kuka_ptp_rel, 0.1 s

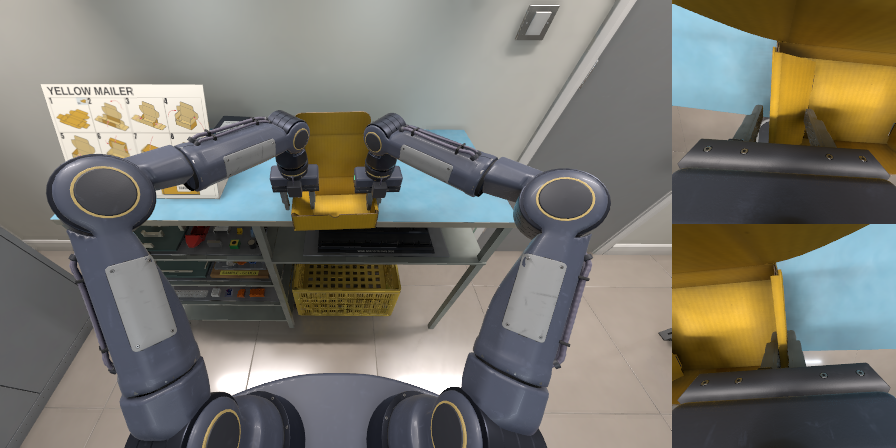R joints 9 49 51 74 -56 84 41, 561 -101 31, 9 0 -100, 5 -100 0, 9. L joints 0 42 32 74 -42 77 41, 553 96 41, 9 0 -100, 5 -100 1, 57. Torso joints 373. Base. Head 0 49. Camera 51 0 534, 66 0 -75, 0 -100 0

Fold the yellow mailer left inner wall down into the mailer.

R: GRIP(1.2)
L: PTP_REL {A1 0.27, A2 -0.01, A3 -0.11, A4 0.44, A5 -0.06, A6 -0.48, A7 -0.02}
L: GRIP(56.4)
